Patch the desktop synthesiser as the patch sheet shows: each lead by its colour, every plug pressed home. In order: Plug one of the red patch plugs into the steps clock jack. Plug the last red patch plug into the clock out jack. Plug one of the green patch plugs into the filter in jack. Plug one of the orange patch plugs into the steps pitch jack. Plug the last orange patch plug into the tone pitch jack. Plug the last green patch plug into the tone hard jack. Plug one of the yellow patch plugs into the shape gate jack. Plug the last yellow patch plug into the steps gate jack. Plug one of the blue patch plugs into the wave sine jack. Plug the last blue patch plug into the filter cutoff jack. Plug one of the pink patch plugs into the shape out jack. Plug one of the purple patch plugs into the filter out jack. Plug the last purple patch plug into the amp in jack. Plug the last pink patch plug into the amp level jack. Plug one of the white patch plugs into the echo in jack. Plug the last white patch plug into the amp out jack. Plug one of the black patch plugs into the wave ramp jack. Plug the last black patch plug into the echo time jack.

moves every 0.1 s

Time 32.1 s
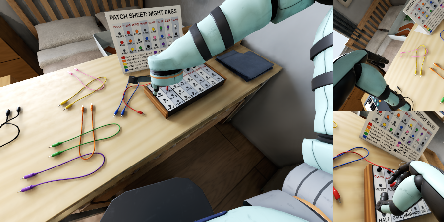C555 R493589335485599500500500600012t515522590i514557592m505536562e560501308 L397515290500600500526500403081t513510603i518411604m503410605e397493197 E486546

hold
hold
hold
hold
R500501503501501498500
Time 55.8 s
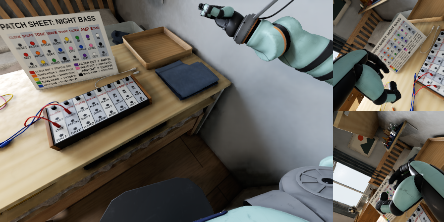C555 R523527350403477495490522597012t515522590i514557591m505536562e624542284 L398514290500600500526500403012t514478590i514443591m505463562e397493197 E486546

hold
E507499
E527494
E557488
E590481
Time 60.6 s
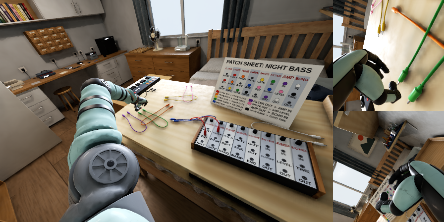C537 R620533256457477587585522547012t515522590i514557591m505536562e600549136 L436626429470592526434500425012t514478590i514443591m505463562e433543341 E553532

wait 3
L501498499
L501498498
hold
hold
L500498499
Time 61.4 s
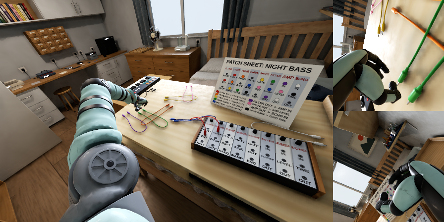C537 R620533256457477587585522547012t515522590i514557591m505536562e599549137 L436626429470592526434500425012t514478590i514443591m505463562e433543341 E553532

L501500500
L503502500
L503505500
L502508500
L501508499
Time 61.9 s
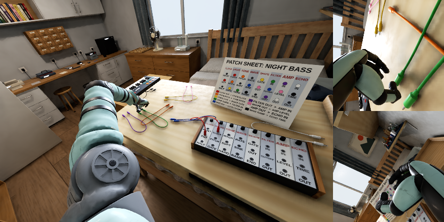C537 R620533256457477587585522547012t515522590i514557591m505536562e599549136 L437629430470592526434500425012t514478590i514443591m505463562e434545342 E553532

L501507499
L500504499
L500501499
L501500499
L501499500
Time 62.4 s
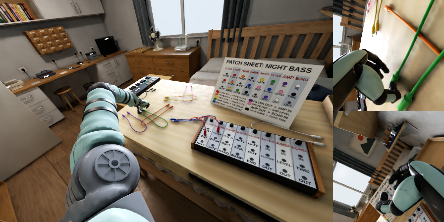C537 R620533256457477587585521547012t515522590i514557591m505536562e599549136 L438632430470592526434500425012t514478590i514443591m505463562e435548343 E553532

L501500501
L501501500
L501501500
L500501500
L500500499
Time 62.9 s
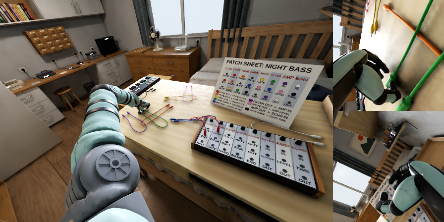C537 R620533256457477587585522547012t515522590i514557591m505536562e599549136 L438633431470592526434500425012t514478590i514443591m505463562e436549343 E553532

L500500499
hold
hold
L499499497500499501500t500497500i500502500
L498499496t500495500i500505500
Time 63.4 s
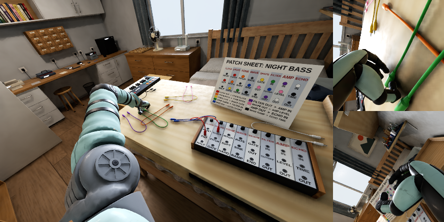C537 R620533256457477587585522547012t515522590i514557591m505536562e599549137 L438633430469591526435500424011t514477590i514444591m505463562e436549344 E553532

L497499496
Li500504500
Li500504500
L499499499t500499500i500504501
Lt500498500i500504501
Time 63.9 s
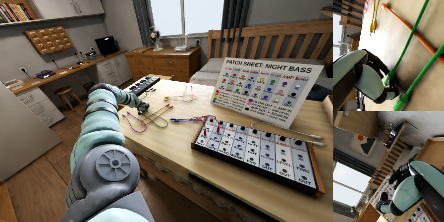C537 R620533256457477587585522547012t515522590i514557591m505536562e599549137 L438633430469591526435500424004t514473590i515450591m505463562e435549343 E553532

hold
Lt501495497i501506497m500500499
Lt502488493i503512492m500500497
L499498499t503483489i504516488
L501488498m500500497
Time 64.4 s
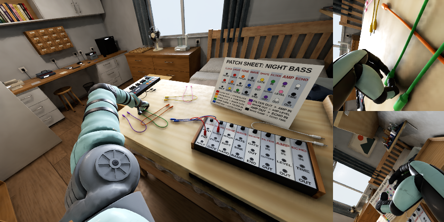C537 R620533256457477587585522547012t515522590i514557591m505536562e600549136 L438633429469591526435499424002t515471590i515452591m506463560e435549343 E553532

L502475498501501500500t502483491i504516490m500500497
L503461496499506498500t501488494i503512493
L504451494497512497500t500491496i502509495m500500497
L505449491495519496500t500490495i502511494
L507450487492525495500t501488494i503513493m500500498
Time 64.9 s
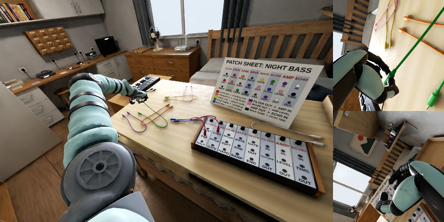C537 R620533256457477587585521547012t515522590i514557591m505536562e599549137 L441610427479594527419499441000t515471590i517452591m506463556e429537338 E553532

L512455479491527495500t501486493i502514491m500500498
L518461472491528495500t503484491i502516489m500500498
L522469466490528496500t503483489i504517487
L525476461489528497500t503483490m500499498
L526482458489528498500
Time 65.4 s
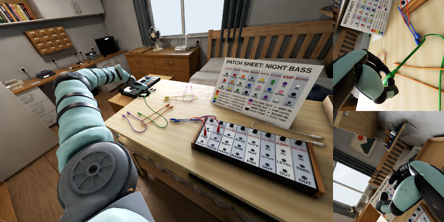C537 R620533256457477587585521547012t515522590i514557591m505536562e600549137 L453594409498599516401499490000t514471590i515453591m506462553e423533333 E553532

L527487457489528500500
L528490457489528501500
L528492456490528501500
L529494456490528502500
L529496456490528504500
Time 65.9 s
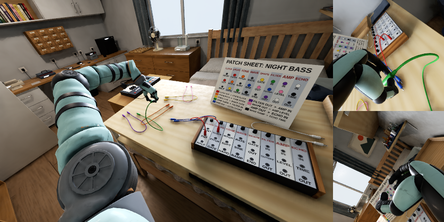C537 R620533256457477587585521547012t515522590i514557591m505536562e600549137 L469590386498600499409499542001t514471590i515453591m506462552e423532333 E553532

L529497456490529505500
L529498456490529506500
L530499455491528507500
L530499455493528507500
L530500455494528507500
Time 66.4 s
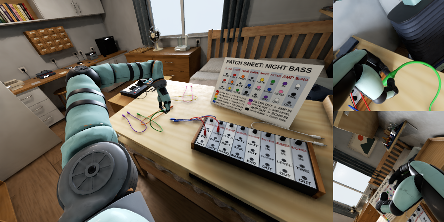C537 R620533256457477587585522547012t515522590i514557591m505536562e599549137 L485591362482598489444499583000t514471590i516453591m506462552e431532337 E553532

L530500455494528508500
L532500456495528509500
L533501456496527510500
L533500457497527510500e551498512
L534500458498527509500e558498509
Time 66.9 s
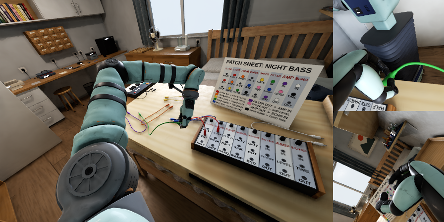C537 R620533256457477588585522547012t515522590i514557591m505536562e599549136 L503592339460591498494499600000t514471590i516453591m506462552e452532345 E553532

L536500460500527509500e564499504
L536501462501527509500e569500498
L538501464502527509500e573498489
L541500467503527508500e576493478
L543500471504527508500
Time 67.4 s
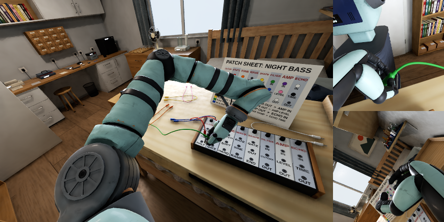C537 R620533256457477587585522547012t515522590i514557591m505536562e599549136 L525592321450582526546500589000t514471590i516453591m506462552e490529342 E553532

L544499476505527507500
L546499484506527507500
L547499493507527506500
L547499503507527505500
L545499512508528504500
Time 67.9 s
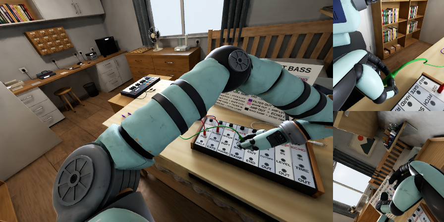C537 R619533256457477587585522547012t515522590i514557591m505536562e599549137 L552592319461571559584501554000t514470590i516453591m506462552e525527314 E553532

L544499518509529503500
L543500520509529502500
L543503520510529502500
L542508519510529501500e512533483
L537519515510529499500e506536499
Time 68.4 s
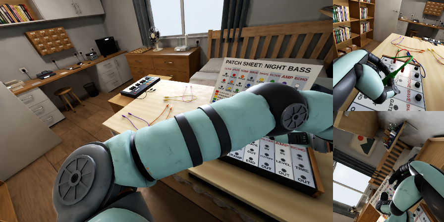C537 R619533256457477587585522547012t515522590i514557591m505536562e599549137 L577595330496557582600501504000t514470590i516453591m506462552e538538293 E553532

L530529512510528498500
L519532506508523498500
L509532500506516498500
L503526499503509498500
L501518499
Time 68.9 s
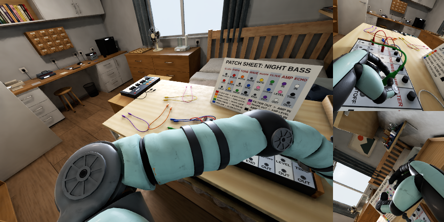C537 R619533256457477587585522547012t515522590i514557591m505536562e599549137 L587611331523547585596500473000t514470590i516453591m506462552e539552293 E553532

L500509500500501500500t503485492i504515490
Lt502489495i503512493
Lt501494497i501508495m500500499
Li502508495
Lt501493497m499500500
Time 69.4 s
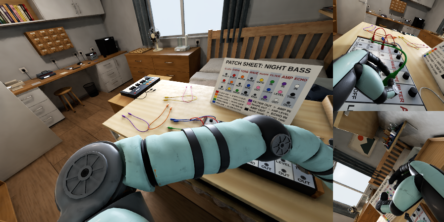C537 R619533256457477587585522547012t515522590i514557591m505536562e599549137 L587613331524547585596500473002t515472590i516453591m506462552e539555292 E553532

Lm500500501
L497498501
L496499501
L497499501
hold
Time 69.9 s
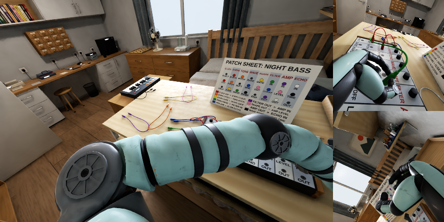C537 R619533256457477587585522547012t515522590i514557591m505536562e599549137 L587613331524547585596500473002t515472590i517453591m506462553e539555293 E553532

hold
hold
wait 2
L499499502501500499500
L501501503502500499500
L503502504503500499500
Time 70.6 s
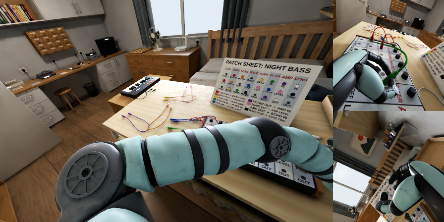C537 R619533256457477587585522547012t515522590i514557591m505536562e599549137 L588614332524545586596500473002t515472590i517453591m506462553e539557292 E553532

L503503504504500499500
L501502504504500499500
L500501503t502491496i500509495e498514499
L499499501501501499500t502492496i500508495
Lt501492497
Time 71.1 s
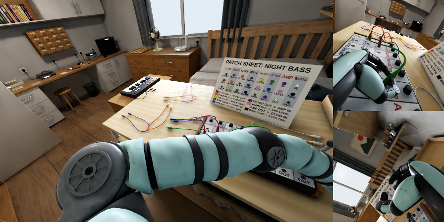C537 R619533256457477587585522547012t515522590i514557591m505536562e599549137 L589615334525541588596500473002t516472590i516453591m506462553e539563291 E553532

hold
hold
L496499503
L494500506
L494501505
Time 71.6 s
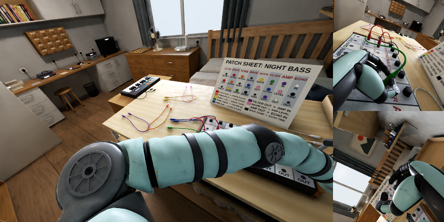C537 R619533256457477587585522547012t515522590i514557591m505536562e599549137 L588615335525541588596500473002t516472590i516453591m506462553e538562292 E553532

L495501503
L496501502
L497501502
L497501502
L497500501
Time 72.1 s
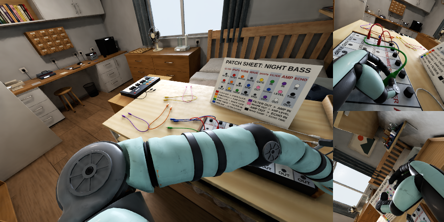C537 R619533256457477587585522547012t515522590i514557591m505536562e599549137 L587617336525541588596500473002t516472590i516453591m506462553e538562293 E553532

L497500501
hold
L498499500t500491496
L498499499t500489494i502510493
L498498498t500491496i502509495
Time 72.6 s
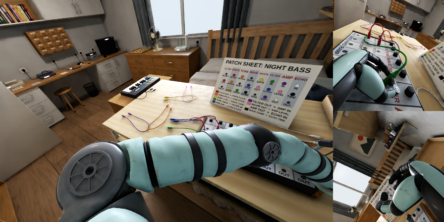C537 R619533256457477587585522547012t515522590i514557591m505536562e599549137 L587617336525541588596500473002t516472590i516453591m506462553e538563293 E553532

L498497497t499492497i501508495
L498497496t500490496i501510494
L497497496t500488494i501512492
L497498496t500490495i502510493
L497498495t500488494i503511492
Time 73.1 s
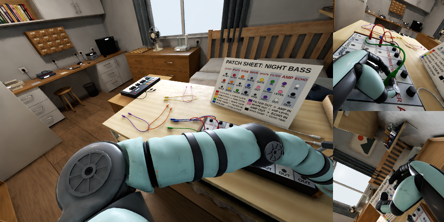C537 R619533256457477587585522547012t515522590i514557591m505536562e599549137 L587617334525541588596500473002t516472590i517453591m506462553e538561292 E553532

L497498495t500486493i502513491
L497498496t500488494i501511493
L498498497t500486492i503513491
Lt500484491i503515490
Lt501482489i504516488
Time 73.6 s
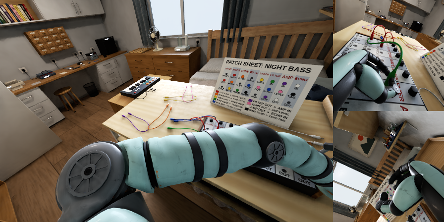C537 R619533256457477587585522547012t515522590i514557591m505536562e599549137 L587616333525541588596500473002t516472591i516453591m506462553e539561292 E553532

Li504517487
hold
hold
L500499498
L501500496
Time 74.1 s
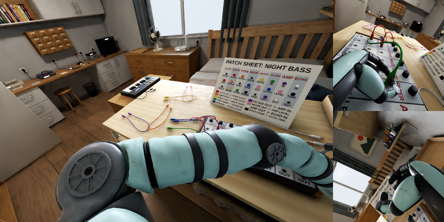C537 R619533256457477587585522547012t515522590i514557591m505536562e599549137 L587616332525541588596500473002t516472591i516452591m506462553e539561291 E553532

hold
L500500497e498510499
L500501498e498511500
L499502499e499508499
L498503498e500509499
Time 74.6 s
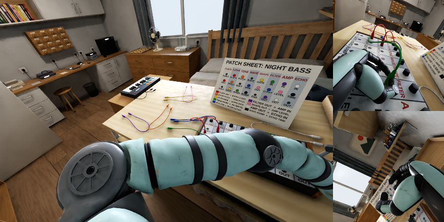C537 R620533256457477587585522547012t515522590i514557591m505536562e599549137 L588617332525541588596500473002t515471591i516452592m506462553e539564291 E553532

L499503499e499509498
L499504499e499510497
L499505499e499511497
L499506499e499511497
L499506499e499511497
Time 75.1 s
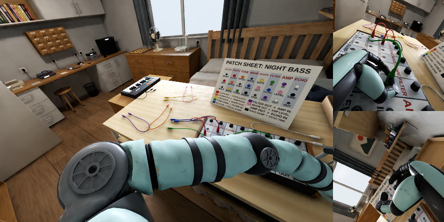C537 R620534256457477587585521547012t515522590i514557591m505536562e599549137 L588620332525541588596500473002t516471590i516452592m506462553e538567292 E553532

L499505500e499510497
L499503499e499508497
L499503499e500508498
hold
hold
hold
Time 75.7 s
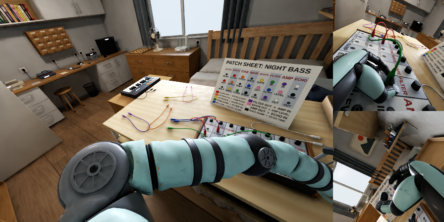C537 R620534256457477587585521547012t515522590i514557591m505536562e600549137 L588620332525540588596500473002t516471590i516452592m506462553e538569292 E553532

L499501499t500491495i501510494
L499500499t500501500i500501500
L499497499i500499500
L499493499t500502500i501499500
L498487498t500503500i501498499
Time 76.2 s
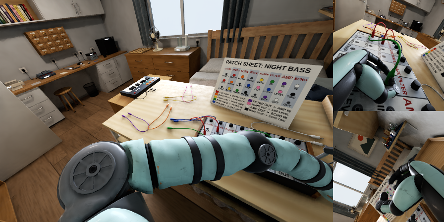C537 R620534256457477587585522547012t515522590i514557591m505536562e599549137 L588619331525541588596500473004t516472590i515449593m506462553e537567293 E553532

L497482497t500503500i500498499e503483500
L496479494t499506501i499493499m500501504e504478498
L495477491t499504501i499494500m500502506e504476497
L494477488500499500500t498503500i499496500m500502506
L494478488t499501500m500500505
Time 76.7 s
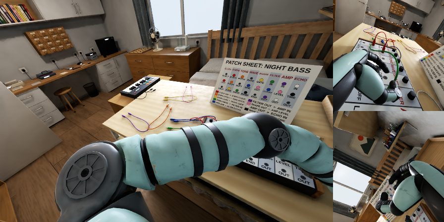C537 R619533256457477587585521547012t515522590i514557591m505536562e599549137 L587608327525541588596500473012t515478590i515443592m506464558e539553293 E553532

L495484492m500499504
L497488498499499500500
L498487501496497500500
L498485501492495500500
L498483501488492499500
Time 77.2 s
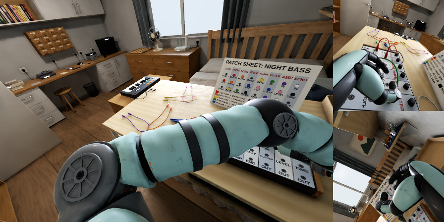C537 R619533256457477587585522547012t515522590i514557591m505536562e599549137 L586601325522546586597498477012t515478590i514443592m506463562e538545294 E553532

L498482501484490498500
L498482502482490497500
L497482503483490496500
L497483502483490496500
L498482502483491495500
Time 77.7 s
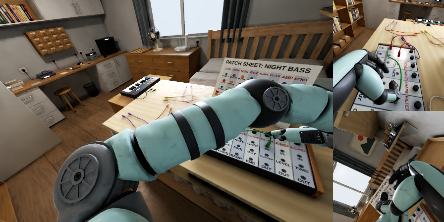C537 R619533256457477587585522547012t515522590i514557591m505536562e599549137 L585592325510571570599487498012t515478590i514443592m506463562e536538299 E553532

L497482502483492494500
L496483502483491494500
L496483502484492493500
L496483503485492492500
L496484503485492492500
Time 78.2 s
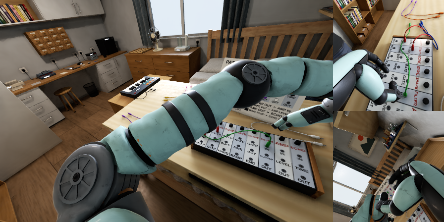C537 R619533256457477587585522547012t515522590i514557591m505536562e599549137 L584584325512588547595477520012t515478590i514443592m506463562e531532307 E553532

L496484502485493491500
L495484502486494490500
L495484502486494490500
L495485502487494489500
L495486502488494490500e483506522
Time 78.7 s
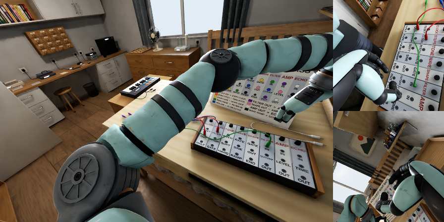C537 R619533256457477587585522547012t515522590i514557591m505536562e599549137 L584576326525594525586466539012t515478590i514443592m506463562e522529319 E553532

L496491501493497494500e492505512
L497496500498499498500
hold
hold
hold
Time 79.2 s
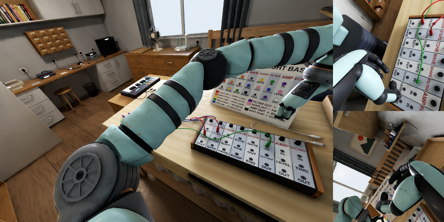C537 R620533256457477587585522547012t515522590i514557591m505536562e599549137 L583573326530593520583464543012t515478590i514443592m506463562e519529323 E553532

hold
hold
L498500500
hold
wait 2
L496490501495498494500
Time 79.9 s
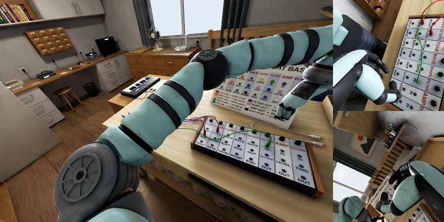C537 R620533256457477587585522547012t515522590i514557591m505536562e599549137 L583574326530593520583465543012t515478590i514443592m506463562e519530323 E553532

L494482502490496488500
L492482502489496487500
L492484502490496487500
L494485502491496487500
L494486501491496486500
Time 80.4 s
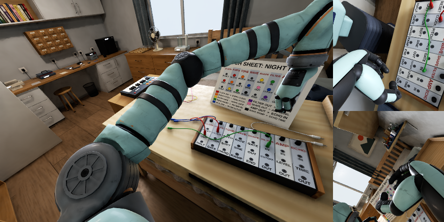C537 R620533256457477587585521547012t515522590i514557591m505536562e599549137 L581565326551586507569455556012t515478590i514443592m506463562e507533334 E553532

L493486501492496486500
L491486502493497486500
L490487502493498486500
L489488501494498486500
L488490502495498485500
